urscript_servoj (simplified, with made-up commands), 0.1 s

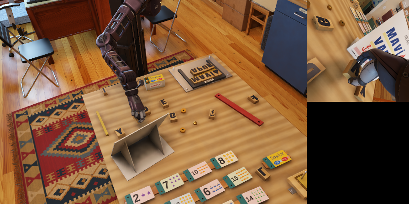R joints -38 57 41 75 51 -44 3, 254 -680 64, -13 -19 -97, 82 -57 0, 45, tips 13 9 105, 20 67 105, 6 67 105, -8 34 51, -18 33 46. Torso joints 770. Base. Camera 706 -1437 1005, -31 65 -70, 93 37 -7
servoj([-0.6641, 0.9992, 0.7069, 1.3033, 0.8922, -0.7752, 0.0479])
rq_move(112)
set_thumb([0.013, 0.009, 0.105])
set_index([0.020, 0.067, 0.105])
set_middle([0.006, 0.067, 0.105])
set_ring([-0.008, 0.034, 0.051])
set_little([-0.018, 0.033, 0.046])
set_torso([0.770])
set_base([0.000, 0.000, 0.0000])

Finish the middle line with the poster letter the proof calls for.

servoj([-0.7994, 0.9759, 0.7903, 1.4656, 1.0847, -0.7585, -0.2193])
rq_move(158)
set_thumb([0.013, 0.024, 0.103])
set_index([0.019, 0.060, 0.104])
set_middle([0.005, 0.058, 0.103])
set_ring([-0.008, 0.034, 0.050])
set_little([-0.017, 0.033, 0.045])
set_base([0.000, 0.000, -0.0001])
